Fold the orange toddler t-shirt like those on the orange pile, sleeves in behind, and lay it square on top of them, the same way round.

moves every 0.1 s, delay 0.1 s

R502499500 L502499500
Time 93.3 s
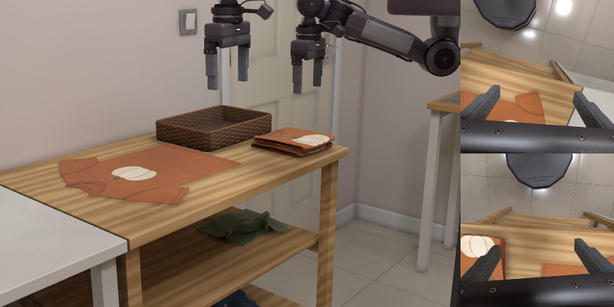C517 R549572630500600500447500415110e634551629 L498557561500600500447500415110e517442504

B502503499
B506510496
R500500500 B512521492
B518531488
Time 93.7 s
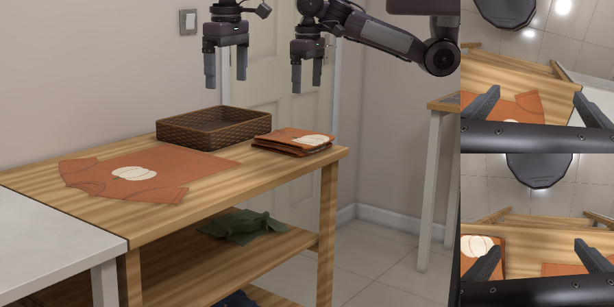C517 R547572630500600500446500416110e630551626 L495556561500600500446500416110e512442503

B523539485
B526545482
B529549481
B531551480
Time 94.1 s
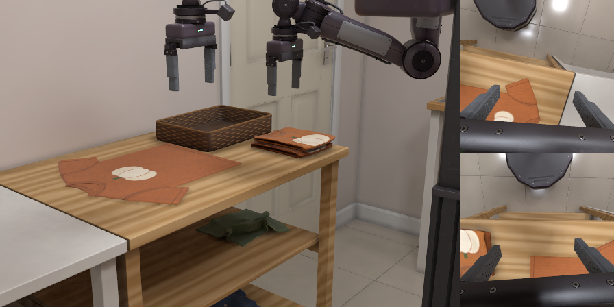C517 R528572622500600500442500419110e613551615 L473557557500600500442500419110e488442499

B531551480
B529549480
B526545482
B523540484
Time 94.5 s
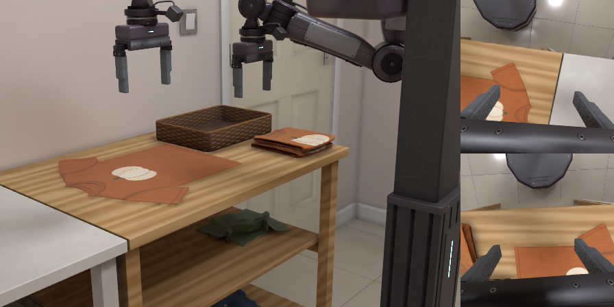C517 R509572617501600500437500422110e593551604 L449557554500600500437500422110e462442496

B519532487
B514523491
B508513495
hold
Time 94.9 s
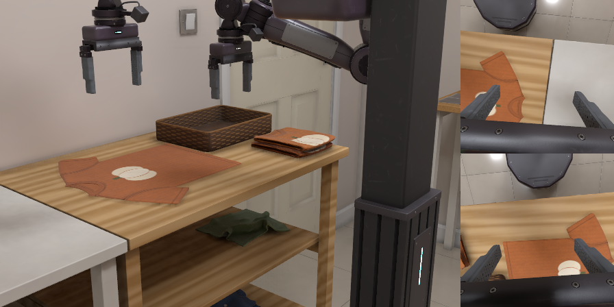C517 R499572614501600500435500424110e583551599 L437557554501600500435500424110e448442495

hold
hold
hold
hold
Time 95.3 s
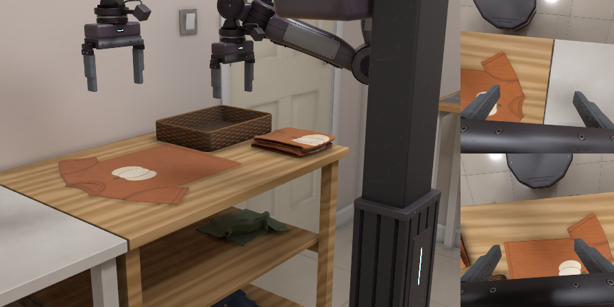C517 R501572615500600500435500424110e583551600 L439556554500600500435500424110e448442495

hold
L500500500
hold
hold
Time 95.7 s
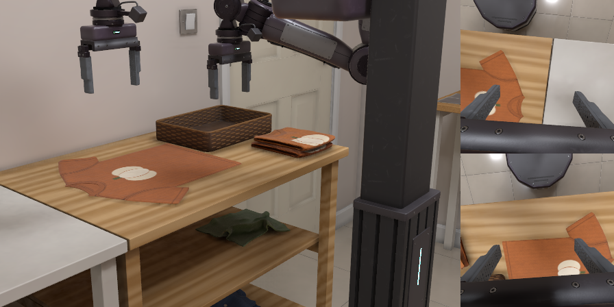C517 R499572614501600500435500424110e583551600 L438557554500600500435500424110e448442495

hold
R501501500 L502500500
R500505500e497506500 L500506500e499506502
R500512500e497514500 L500513499e499514502
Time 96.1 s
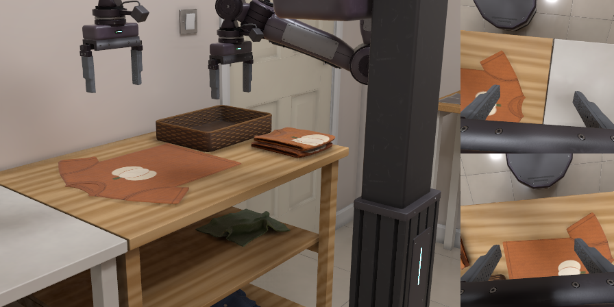C517 R499573614500600500435500424110e582552600 L438558554500600500435500424110e448443495

R501519500e499519500 L501519499e499520502
R502524500e501520500 L502523500e498522503
R503524500e500520500 L503523501e498522504
R502522500e499520500 L502521500e499521503
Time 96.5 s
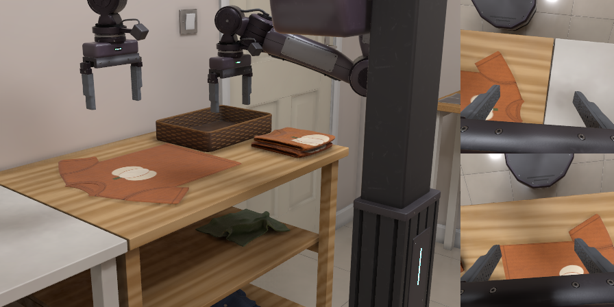C517 R499584614500600500435500424110e583560599 L438568554500600500435500424110e448452495

R502519500e498520500 L502519500e500520502
R501519500e498520501 L501519500e500520501
R501519500e498520501 L501519500e500521501
R501519500e498520500 L502519500e500521501
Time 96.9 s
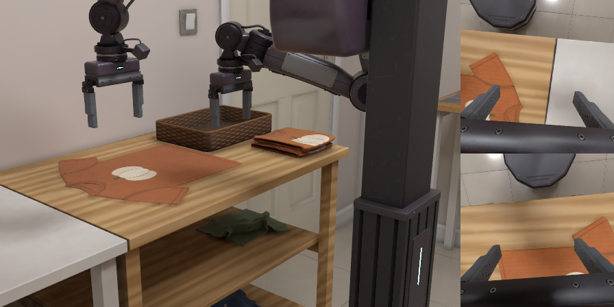C517 R499593614500600500435500424110e583569600 L438577554500600500435500424110e447462495

R502518500e498520500 L502518500e500520501
R502516500e497520500 L502515500e501519500
R502511500e496517501 L502509500e502515499
L501503500
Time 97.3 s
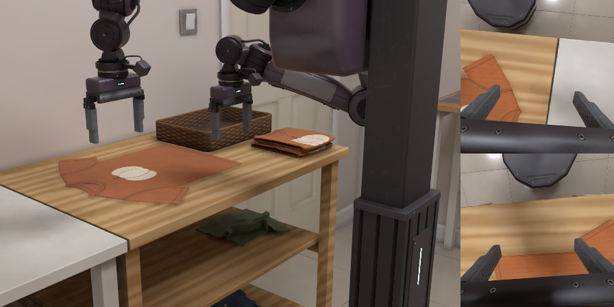C517 R499600614500600500435500424110e583578600 L438584554500600500435500424110e448470495

hold
hold
hold
hold
R501500500
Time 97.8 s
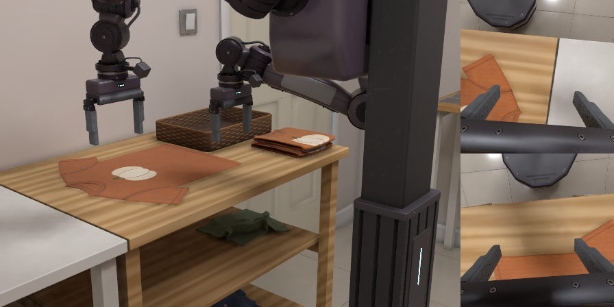C517 R499600614500600500435500424110e583578600 L438584554500600500435500424110e448470495

R499499501501499501500
R494498502503498502500
R487497504505496504500
R480496506507494506500
R474493507509492508500
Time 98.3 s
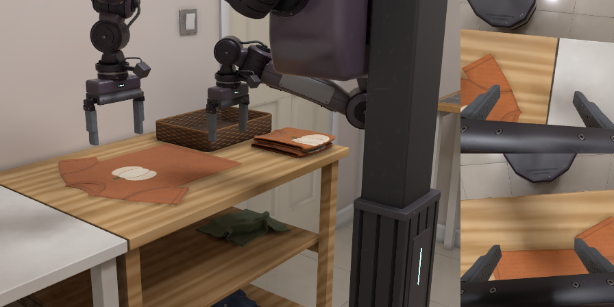C517 R495599615496600506438502421110e580578604 L438584554500600500435500424110e448470495

R469492508511490510500
R464490507513488511500
R460488506514486512500
R458487505514484513500
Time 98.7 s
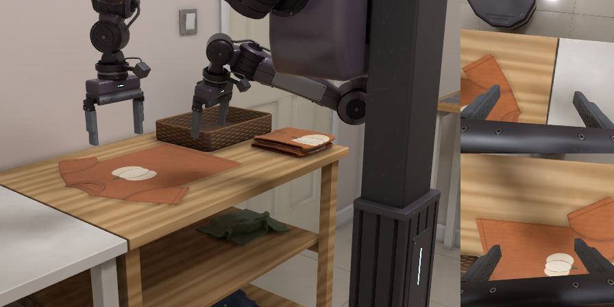C517 R479595618479595521451508413110e574576615 L438584554500600500435500424110e448470495

R457488503515482513500
R457489501515480513500
R459490501515479511500 L502499500
R463494501515478509500e482478536
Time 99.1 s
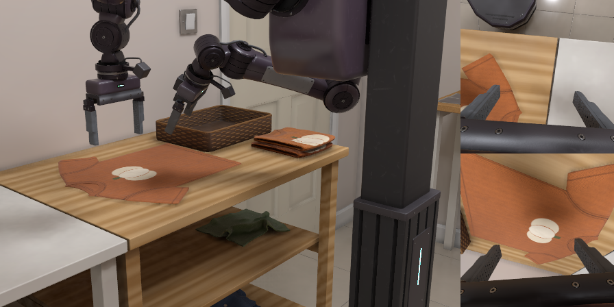C517 R460590619454583532474522406110e567569630 L438584554500600500435500424110e448470495

R468499503514477507500e483473538
R474504506512477504500e486469537
R480507507511477502500e487466535
R486511503509475499500e487464532
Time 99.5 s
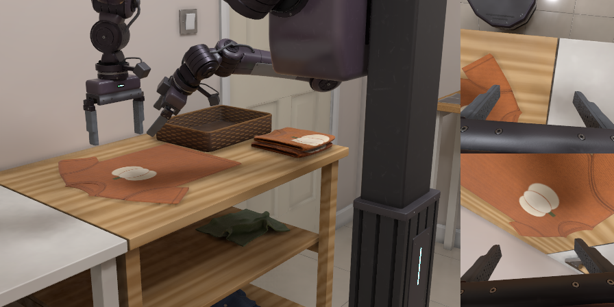C517 R446591621437572529504541409110e560555646 L438584554500600500435500424110e448470495

R494514496507474496500e486463528
R502517491504474493500e486461524
R511521493503475489500e486461520
R521523501502478486500e488460517
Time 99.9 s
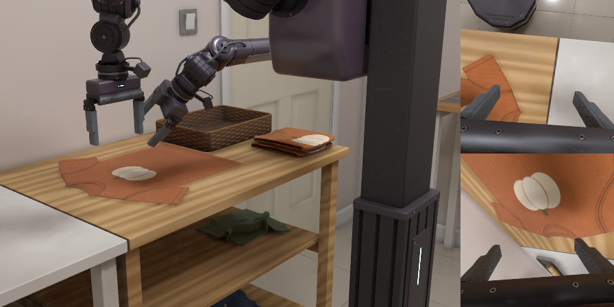C517 R444598619434575510541547422110e554538657 L438584554500600500435500424110e448470494

R529523512501482484500e491460515
R535520523501486482500e493460513
R539517532501490481500e494462510
R541511537501494481500e496462508
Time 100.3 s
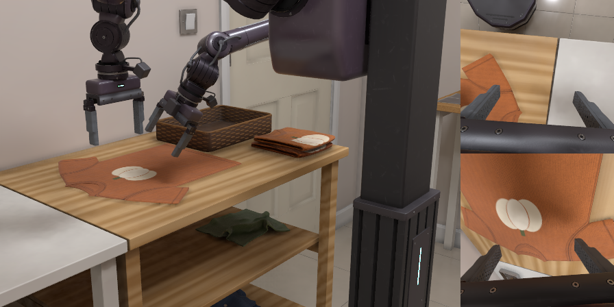C517 R456608626454589498570535437110e551521663 L438584554500600500435500424110e448470494

R542505539501498481500e496465505
R541499540501500482500e497469503
R539495538500502484500e501474503
R535492534500504487500e501476502
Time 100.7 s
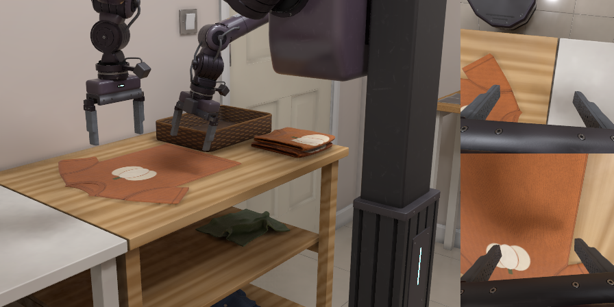C517 R474610644480598499578515440110e552507666 L438584554500600500435500424110e448470494

R531491529500505489500e500479500 Le499498505
R526490525500504490500e500483500
R521492519500504492500e499490499
R515492513500503495500e499491499
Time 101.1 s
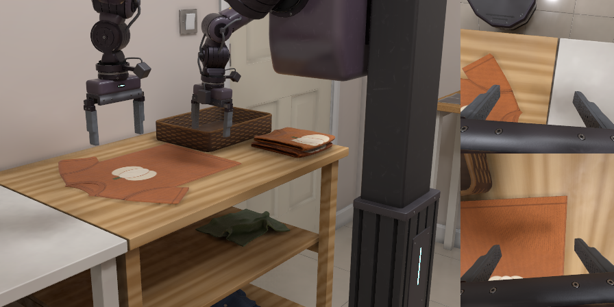C517 R486606657496600500576503435110e553499666 L438584554500600500435500424110e448470494

R510496507500502497500e497493498
R504498503e496499498
hold
hold
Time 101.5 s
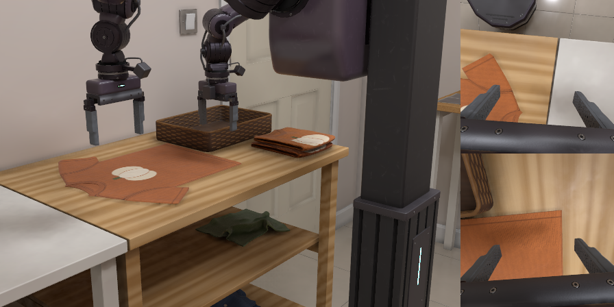C517 R489604660500600500574500432110e553497666 L438584554500600500435500424110e448469495

hold
hold
hold
R502499499
R503499499
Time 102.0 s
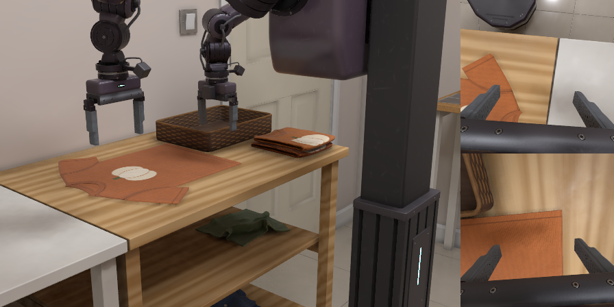C517 R489605660500600500574500433110e553497666 L438584554500600500435500424110e448469495

hold
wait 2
L501499499
L498498497
L495498495500499501500
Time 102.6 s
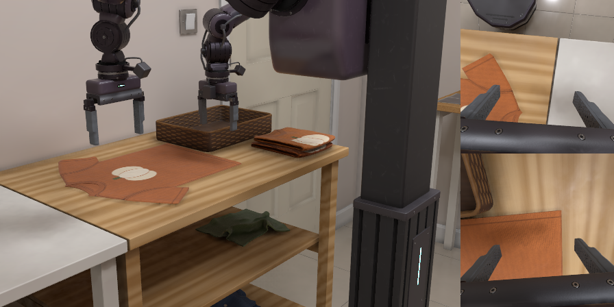C517 R489604660500600500574500433110e554497667 L438584554500600500435500424110e448469494

L492497493501498501500
L489496490501498501500
L486495488501497502500
L483495485502496502500
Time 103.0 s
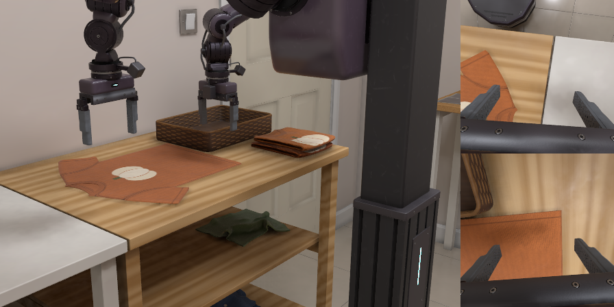C517 R489604660500600500574500433110e554497667 L433583550499600501437500423110e450470489

L482496483502496502500e506502484
L482496480502496501500e507501485
L483496479503496501500e508503482
L484498478503496501500e507508479
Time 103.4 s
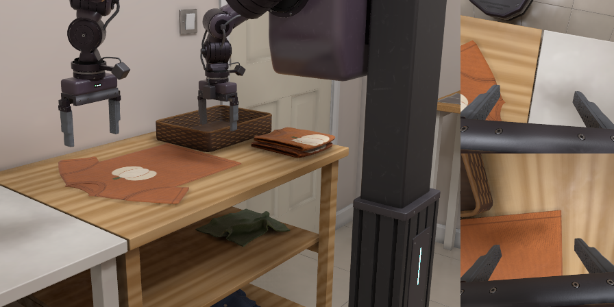C517 R489604660500600500574500433110e554497667 L425581542497600505442502419110e454472479

L485501477503497501500e507512479
L487504477504497500500
L491507479505497499500
L495510482505498498500e506520481
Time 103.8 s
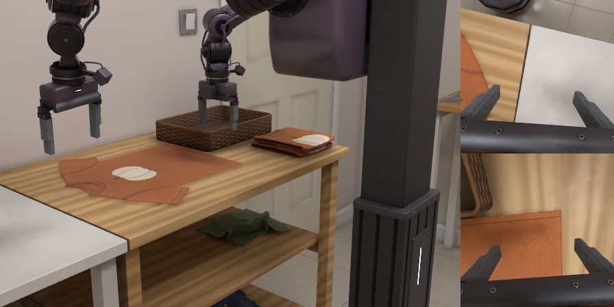C517 R489604660500600500574500433110e554497667 L418583533496599511446507416110e458479469

L499514486506499497500e505525482
L503517490506501497500e505529483
L507520496506503497500e503532487
L511523503507504496500e502536489
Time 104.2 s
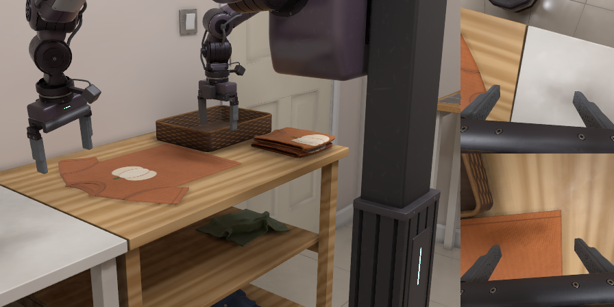C517 R489604660500600500574500433110e554497667 L418590527501598520446517417110e461490461

L514525510508506495500e500541493
L517526518508509495500
L519526526508511496500
L522524531508513497500e493539510
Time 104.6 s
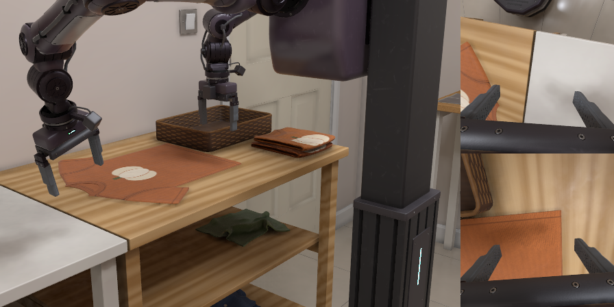C517 R489604660500600500574500433110e554497667 L423602533511594531439531427110e460507460

L523521536508515497500e489533517
L523518542508517498500e487533523
L525516543507519499500e486530527
L525513543506520501500e484524531
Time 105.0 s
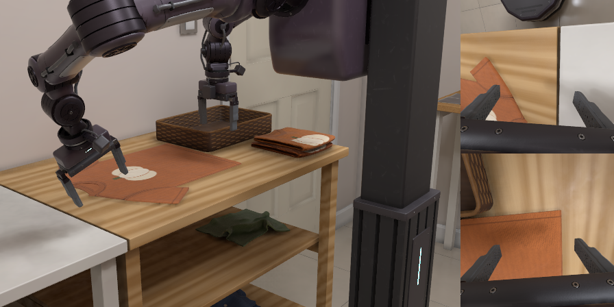C517 R489604660500600500574500433110e554497667 L433611551523589538425542448110e455520469

L522509542505521503500e483518534
L521507540504522503500e483513538
L519504538504523504500e483507540
L516502534503523506500e484502540
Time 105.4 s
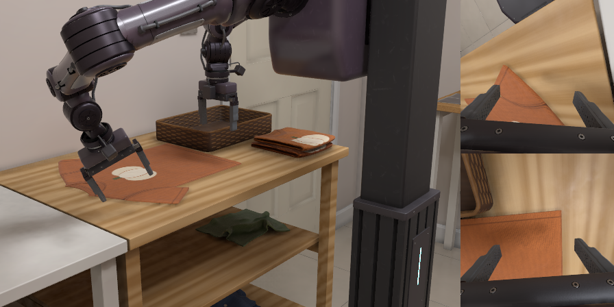C517 R489604660500600500574500433110e554497667 L442616569533588536411542479110e447525484

L512500530502523508500e485498540
L507498526501523509500e487493540
L503497522500522509500e488489541
L498495518499520510500e490486538
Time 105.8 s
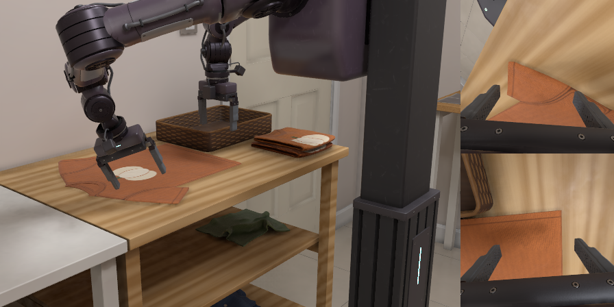C517 R489604660500600500574500433110e554497667 L445616582533591526406531514110e441522501

L494494515498519511500e492484537
L490493512498519511500e494481535
L487492510498517511500e496482532
L485490508497515510500e499481527
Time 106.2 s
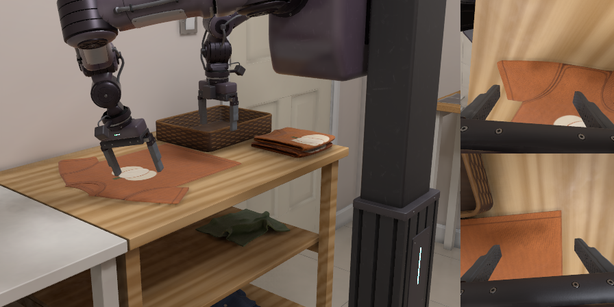C517 R489604660500600500574500433110e554497667 L441614589524596514410517541110e438514514

L484489506497514510500e499482527
L483489504497512510500e500482523
L483489503497510509500e500483522
L484489503497509508500e502486519
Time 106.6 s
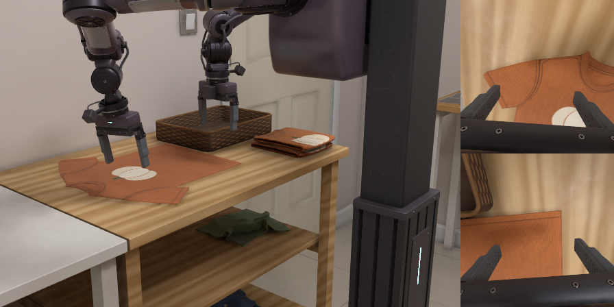C517 R489605660500600500574500433110e554497667 L434609591511599505418506558110e438506523

L486490502497508507500e502488517
L489491500498506506500e503490512
R501499499 L491492500499504505500e502494508
L494495500499502503500e501496507
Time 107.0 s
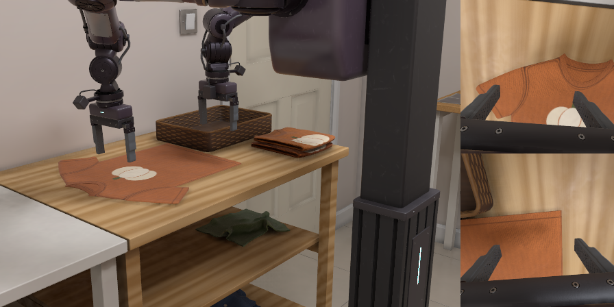C517 R489605660500600500574500433110e554497667 L427605592502600501425501566110e439501527

L498498500499501501500
hold
hold
hold
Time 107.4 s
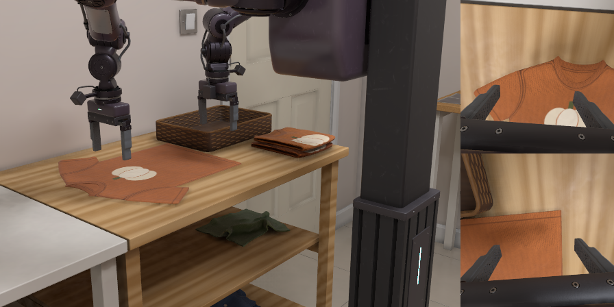C517 R489604660500600500574500433110e554497667 L426605593500600500426500567110e439500528

hold
hold
L502498498
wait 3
R501503500500500500460 L501503499500500500460
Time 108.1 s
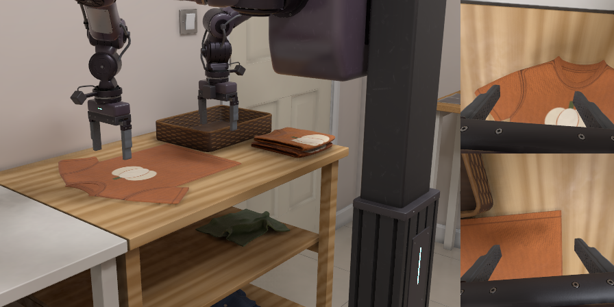C517 R489604660500600500574500433110e554497667 L426604592500600500426500567110e439500527

R501507501500500500460 L501507500500500500460
R501510502500500500460 L501510500500500500460
R501512502501500500460 L501512500500500501460
R501514502501500500460 L501514500500500501460
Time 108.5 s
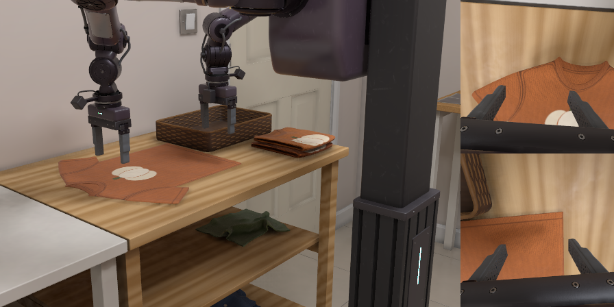C517 R489609661500600500574500433078e553500666 L426609592500600500426500567079e439502529

R501516503500500500469 L501515501500500500467
R501517503 L501517501
R502518503 L500518501
R501518503 L500519500
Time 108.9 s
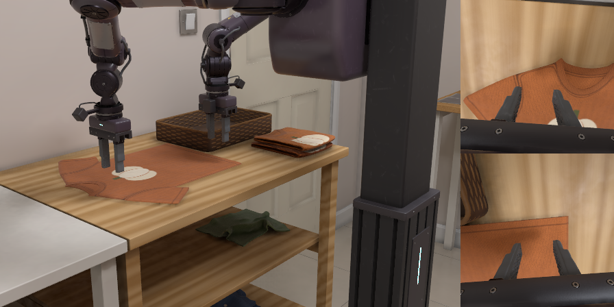C517 R489617662500600500574500432047e551504665 L426617593500600499426501567046e440507531

R501518503 L500518500
R501517503 L500517500
R501516503 L501516500
R501514502e492507494 L501514501
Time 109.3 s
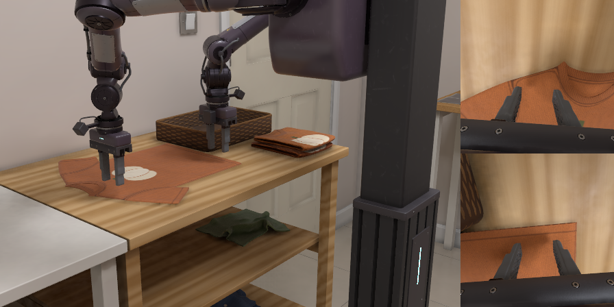C517 R489625664501600500574500433047e549510664 L425625594500600500426500567046e441512534

R501512502e494508495 L501512500
R501510502e496510496 L501510500
R501508501e496508496 L501508500
R501503500e495502496
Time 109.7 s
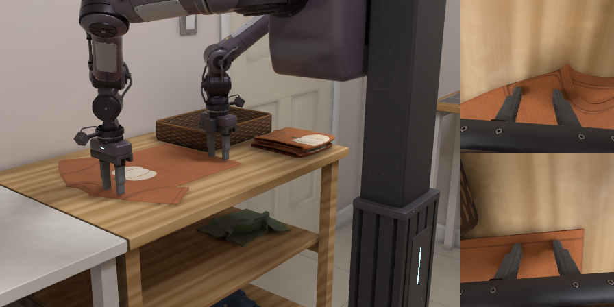C517 R489630665500600500574500433047e548513663 L425630594500600500426500567046e442515536

Re498503498 L500500499
hold
R502500500
L501498500
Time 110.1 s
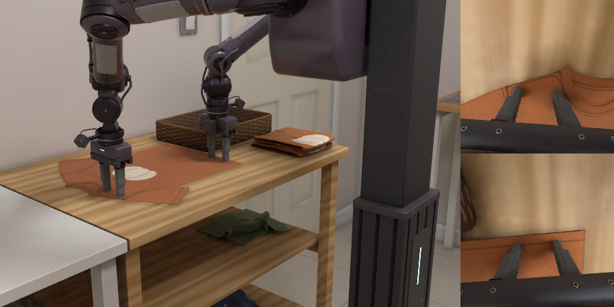C517 R489630665500600500574500432047e548513663 L425630594500600500426500567046e442515536

hold
hold
R501501499 L501500499
L501501499
R501501499 L501501499
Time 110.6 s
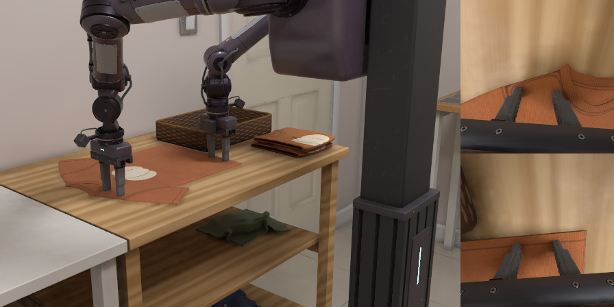C517 R489631665500600500574500433047e548513663 L425630594500600500426500567046e442516536

R501501500
R501502500 L501501499
hold
R501501499
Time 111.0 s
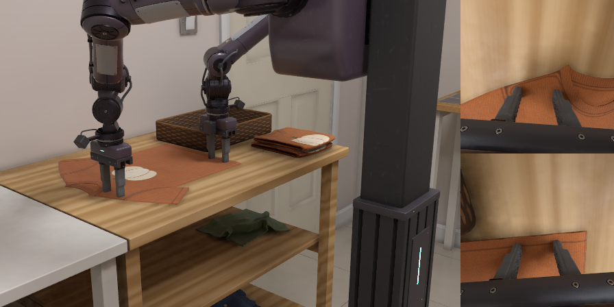C517 R489631665500600500574500432047e547514663 L425631594500600500426500567046e442516537

L501501499
hold
L501501499
R501502499
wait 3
L501502499
R501501499
hold
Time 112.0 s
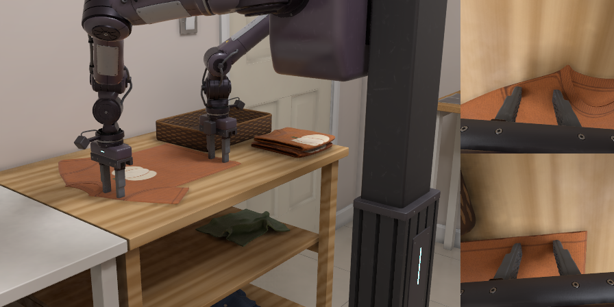C517 R489631665500600500574500432047e547514662 L425631594500600500426500567046e442516537

R501501499500500500491 L501502499500500500492
hold
R501502499
hold
R501501499
hold
R502502499500500500496 L501501499500500500495
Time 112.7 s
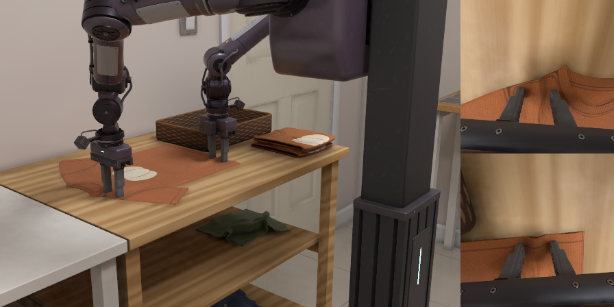C517 R489631665500600500574500432038e547514662 L425631594500600500426500567038e442516537

hold
R502501499 L501502499
hold
R502502500500500500493 L502502498500500500494
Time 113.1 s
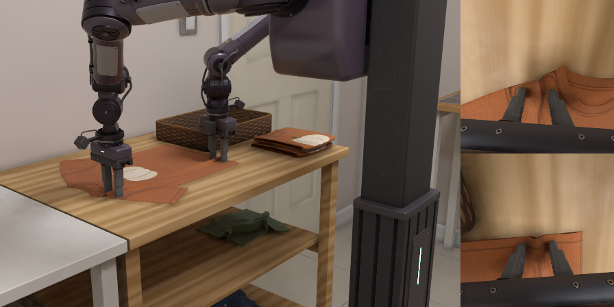C517 R489631665500600500574500432034e547514662 L425631594500600500426500567033e442516537

hold
hold
hold
R502502499500500500494 L501502499499500500493
hold
